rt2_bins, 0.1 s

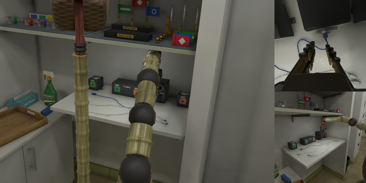R 850 -82 82, 12 -6 -99, -45 -89 0, 34. Base. Camera -861 -11 770, 93 2 -37, 4 -100 5

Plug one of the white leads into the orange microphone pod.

0 127 140 126 129 128 104 190 128 128 128
